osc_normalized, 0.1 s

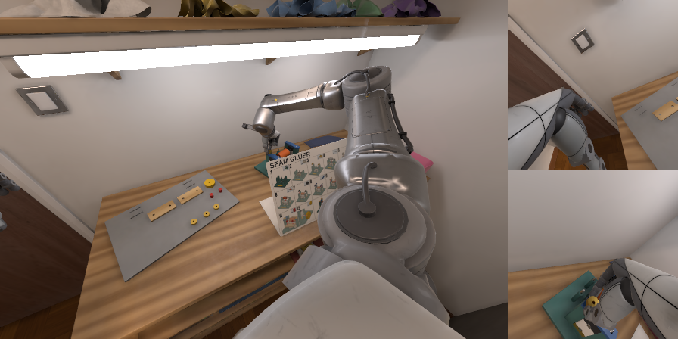R 587 -616 147, 0 0 -100, 31 -95 0, 8, tips 16 35 133, 17 70 135, 7 48 69, -11 46 60. L 634 150 361, 0 0 -100, -100 0 0, 104, tips 9 10 133, 25 -112 135, 6 -113 135, -11 -113 131. Base. Head -44 41. Camera 117 -60 653, 54 -53 -66, -70 -72 0

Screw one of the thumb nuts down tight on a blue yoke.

[0.000, 0.000, 0.000, 0.000, 0.000, 0.000, 0.79, 0.000, -0.015, -0.001, 0.000, 0.013, 0.000, 0.000, 0.000, 0.000, 0.000, 0.000, 0.000, 0.000, 0.000, 0.000, 0.000, 0.000, 0.000, -1.00, 0.000, 0.000, 0.000, 0.000, 0.000, 0.000, 0.000, 0.000, 0.000, 0.000, 0.000, 0.000, 0.000, 0.000, 0.000, 0.000, 0.000]
